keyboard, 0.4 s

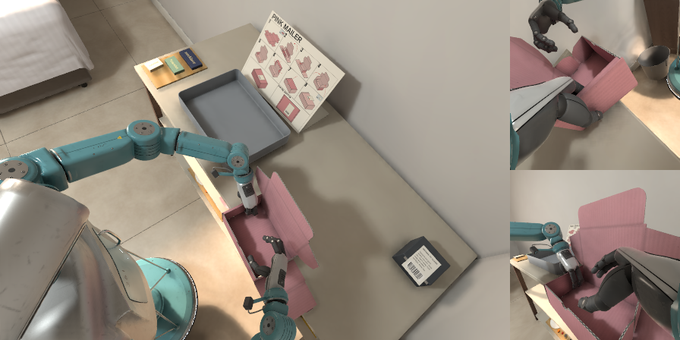R 88 841 160, -48 61 63, 64 -25 73, 56, tips 15 11 124, 21 82 126, 4 82 125. L 50 947 334, -1 100 4, -48 -4 88, 3, tips 15 -46 123, 21 -64 124, 4 -65 123. Base. Camera 1767, 8 89 45, 100 -9 0

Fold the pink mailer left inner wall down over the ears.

R> a28 f2 w20 k6 q4 l13 L> x3
